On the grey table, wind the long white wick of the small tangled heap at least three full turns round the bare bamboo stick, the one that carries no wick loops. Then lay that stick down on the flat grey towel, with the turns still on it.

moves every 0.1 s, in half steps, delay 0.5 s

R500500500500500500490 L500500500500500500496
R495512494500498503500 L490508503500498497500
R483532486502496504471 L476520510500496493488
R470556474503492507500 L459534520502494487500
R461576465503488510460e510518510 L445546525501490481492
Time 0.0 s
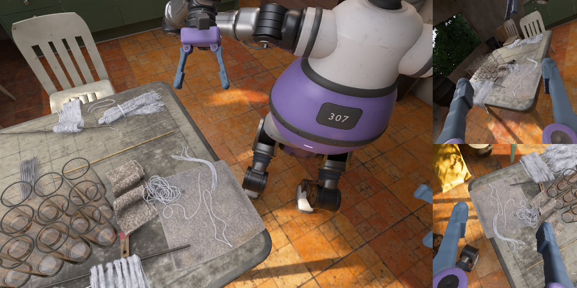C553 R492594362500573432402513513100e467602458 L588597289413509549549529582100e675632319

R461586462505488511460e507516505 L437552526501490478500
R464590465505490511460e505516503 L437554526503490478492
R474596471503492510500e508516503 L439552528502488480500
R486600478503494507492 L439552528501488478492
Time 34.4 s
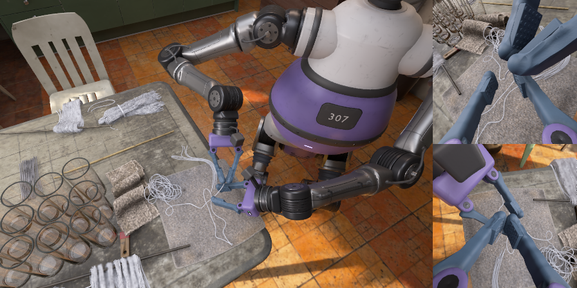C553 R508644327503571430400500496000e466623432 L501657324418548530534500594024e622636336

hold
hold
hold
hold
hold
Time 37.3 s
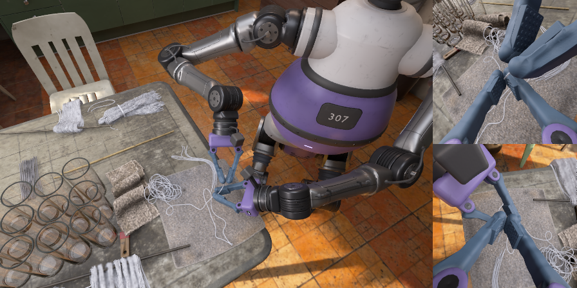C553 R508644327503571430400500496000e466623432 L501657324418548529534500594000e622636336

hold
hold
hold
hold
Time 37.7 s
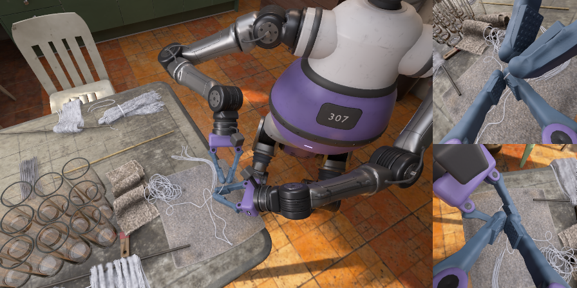C553 R508644327503571430400500496000e466623432 L501657324418548529534500594000e622636336

hold
hold
hold
hold
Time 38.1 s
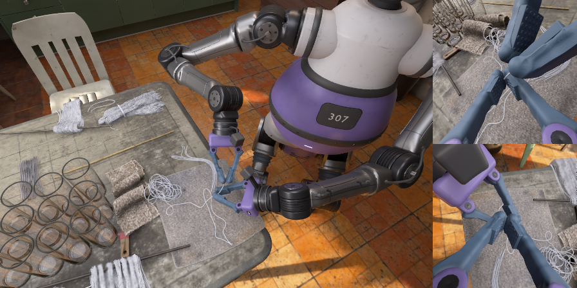C553 R508644327503571430400500496000e466623432 L501657324418548529534500594000e622636336

hold
hold
hold
R500500500500500500522
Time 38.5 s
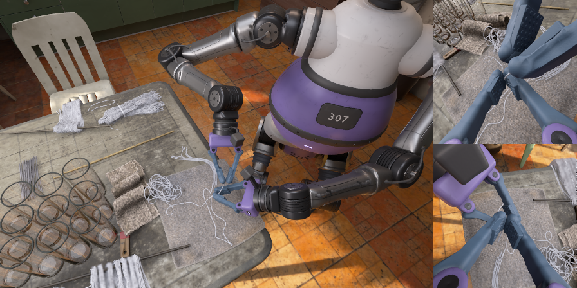C553 R508644327503571430400500496000e466623432 L501657324418548529534500594000e622636336

hold
hold
hold
R497498500
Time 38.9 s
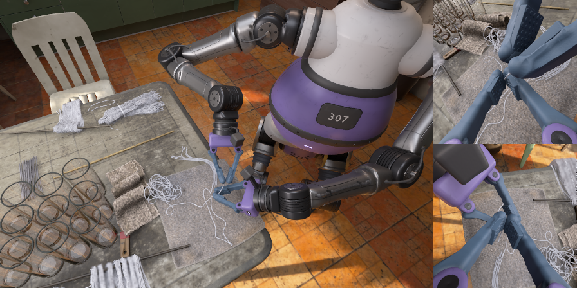C553 R508644327503571430400500496000e466623432 L501657324418548529534500594000e622636336

R482488504502502501500
R462476512506506499500
R440484529512514496500
R427498544516524494500
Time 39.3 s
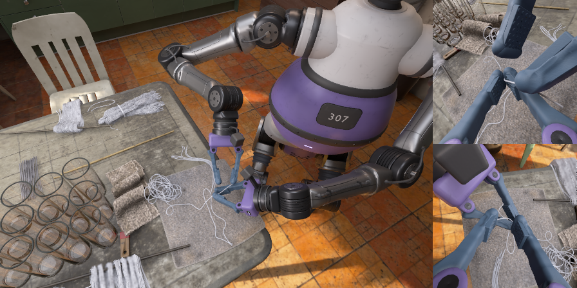C553 R508644327503571430400500496022e466623432 L501657324418548529534500594000e622636336

R428510549519528491500e491436550
R431518552520528489500e509486546 L500498503
R430522553521530491500 L506494512
R429524555520530492500 L513486524e521510491
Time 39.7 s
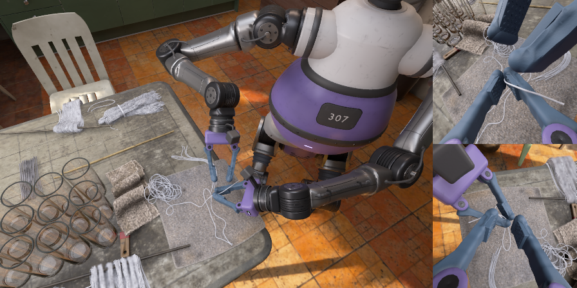C553 R502641329501573432400501500022e463614437 L501657324418548529534500594000e622636336

R429524555520530492500 L521476537e531514490
R429524555521532491500 L526470546500498500500e533518494
R430524553521532491500 L527470551e532518496
R432524555520530492500 L527470551
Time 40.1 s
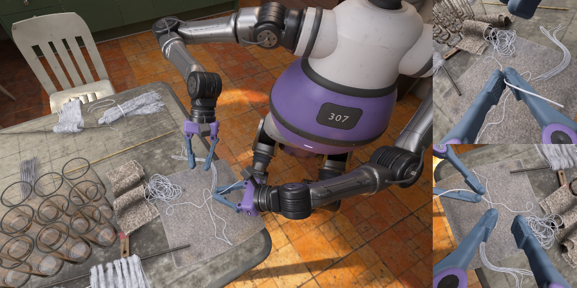C553 R486644340493582444402506521022e464609447 L501656325418548529534500594000e623636336

R432524555520530492500 L527468551500500500500
R432524555521530491500 L529468552500498500500
R432522555521530491500 L527468551
R432524555521530491500 L527468551
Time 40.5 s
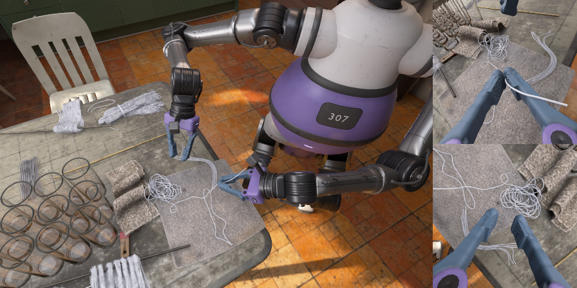C553 R473648350488589457409508541022e467614452 L506652332417548528533500594000e628639334

R433530556520530489500 L527468551e508516516
R435538557517530490500 L528470550500498500500e506518516
R439552558515528489500 L523472543
R446564555514524488500 L517480532
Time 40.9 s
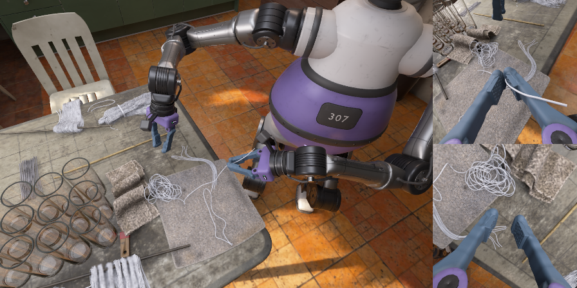C553 R455653363487596476423505563022e470616455 L513644345417548527531501595000e635643335

R458560546511520488500 L507488517
R470546535507514493500
R484524518502508497500
R495508507
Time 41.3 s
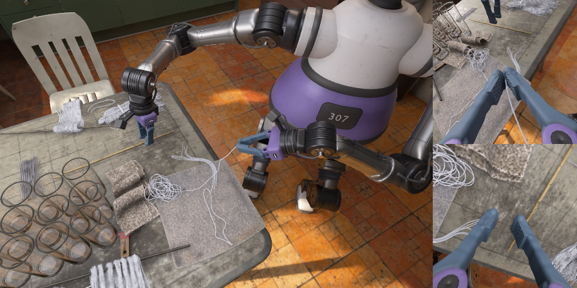C553 R441661376492599492440501580022e470617456 L519637356416548526530501595000e636647337

hold
hold
hold
hold
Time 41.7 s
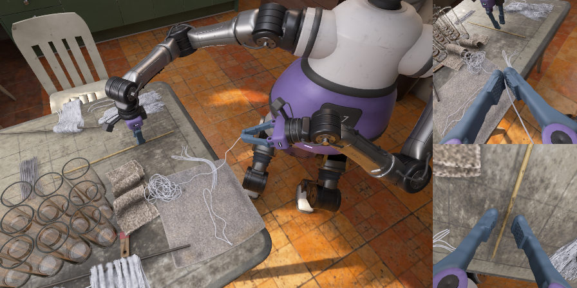C553 R433672385499600500450500587022e471617456 L520635359417548526530501595000e636647338

hold
hold
hold
hold
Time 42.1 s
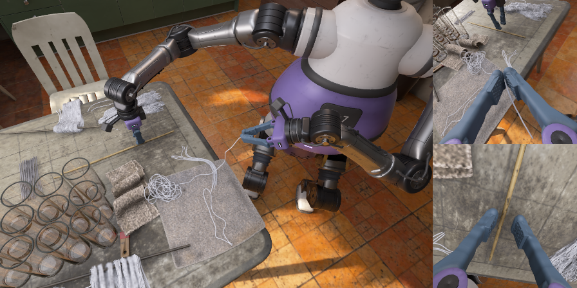C553 R432673385500600500452500588022e471618456 L520635359417548526530501595000e636647338

hold
hold
hold
hold
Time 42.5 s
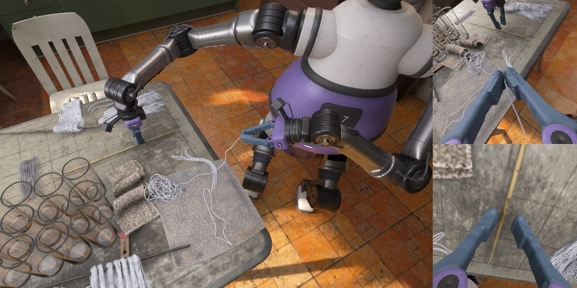C553 R432673385500600500452500588022e471618456 L520635359417548526530501595000e636647338

hold
hold
hold
hold
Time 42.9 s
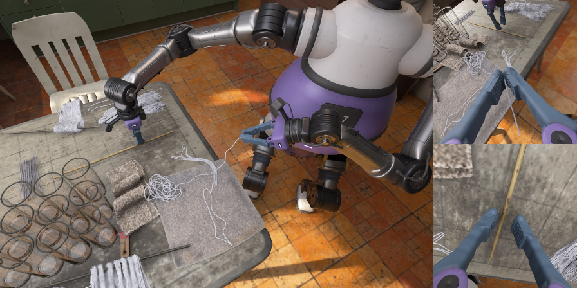C553 R432673385500600500452500587022e471618456 L520635359417548526530501595000e636647338

hold
hold
hold
hold
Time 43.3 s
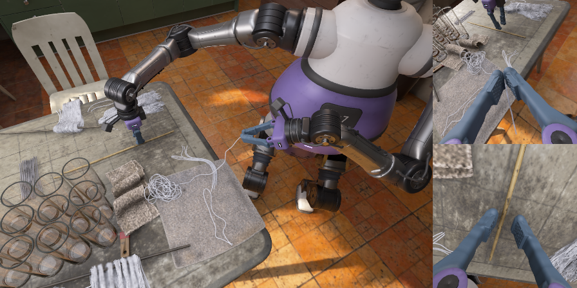C553 R432673385500600500452500587022e471618456 L520635359417548526530501595000e636647338

hold
hold
hold
hold
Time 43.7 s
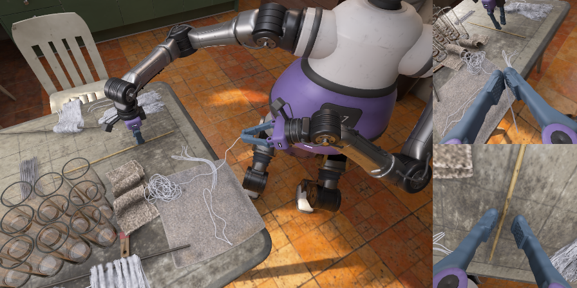C553 R432673385500600500452500588022e471618456 L520635359417548526530501595000e636647338

hold
hold
hold
hold
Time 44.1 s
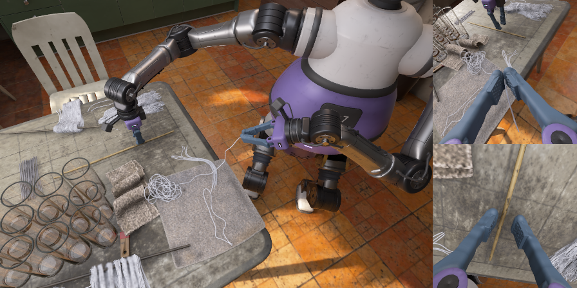C553 R432673385500600500452500588022e471618456 L520635359417548526530501595000e636647338

hold
hold
hold
hold
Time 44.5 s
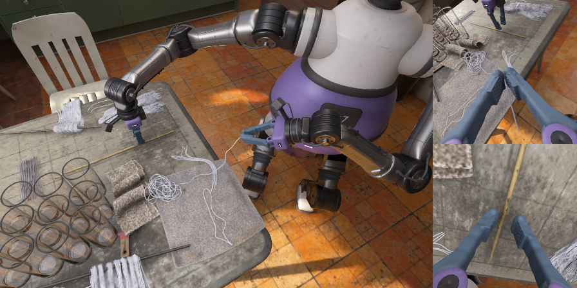C553 R432673385500600500452500588022e471618456 L520635359417548526530501595000e636647338

hold
hold
hold
hold
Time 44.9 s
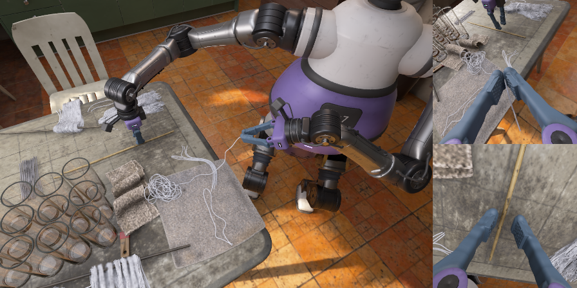C553 R432673385500600500452500588022e471618456 L520635359417548526530501595000e636647338

hold
hold
hold
hold
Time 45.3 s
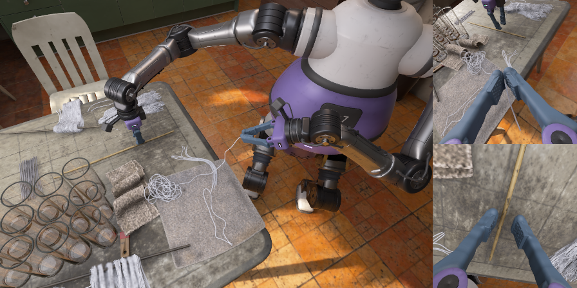C553 R432673385500600500452500588022e471618456 L520635359417548526530501595000e636647338

hold
hold
hold
hold
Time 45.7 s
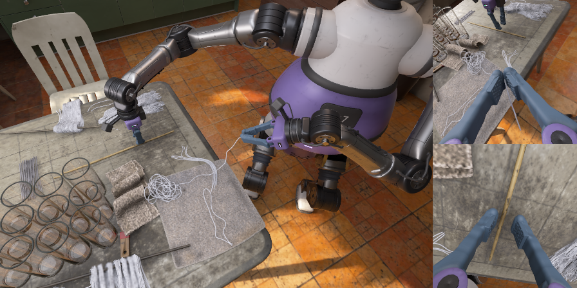C553 R432673385500600500452500588022e471618456 L520635359417548526530501595000e636647338

R500510500500500500497
R501520498500500500495
R501526498
R502526501
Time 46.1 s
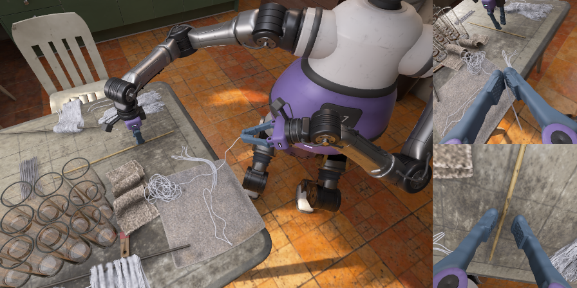C553 R432673385500600500452500588022e471618456 L520635359417548526530501595000e636647338

R502522501
R500518500500500500497
R500512500
R500508500
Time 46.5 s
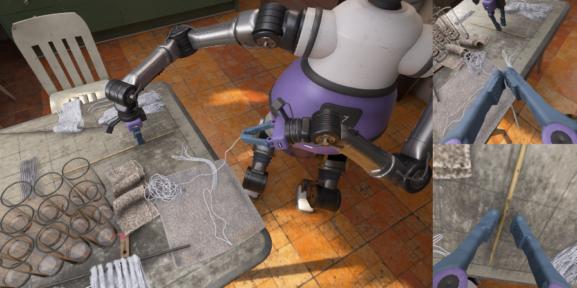C553 R432676385500600500452500588017e471618456 L520635359417548526530501595000e636647338

hold
hold
L500502500
hold
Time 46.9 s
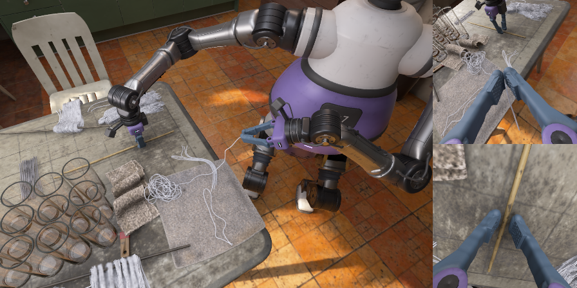C553 R432680385500600500452500587014e471619455 L520635359417548526530501595000e636647338

L500500500
hold
hold
hold
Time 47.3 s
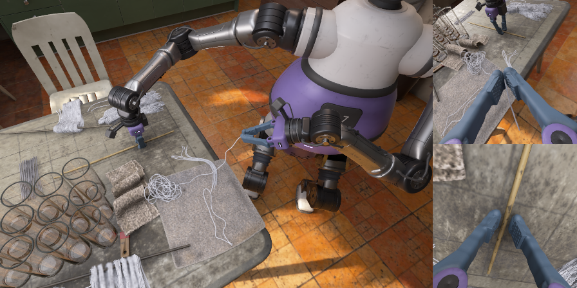C553 R432681385500600500452500588014e471619455 L520635359417548526530501595000e636647338

hold
hold
hold
hold
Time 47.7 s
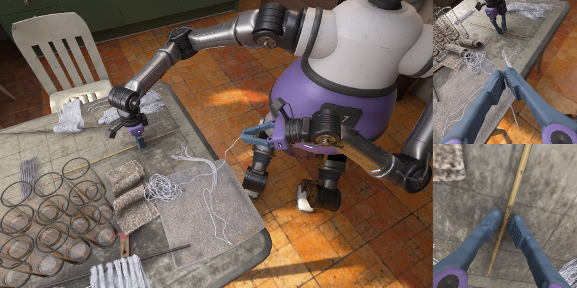C553 R432681385500600500452500588014e471619455 L521635359417548526530501595000e636647338

hold
hold
hold
hold
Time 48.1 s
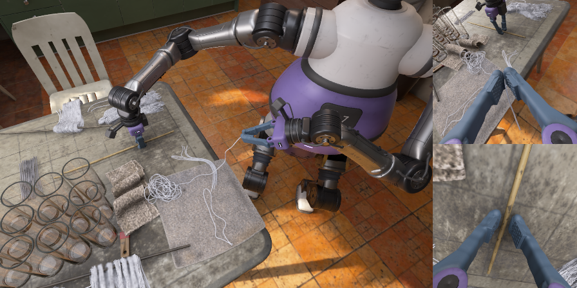C553 R432681385500600500452500588014e471619455 L521635359417548526530501595000e636647338

hold
hold
hold
hold
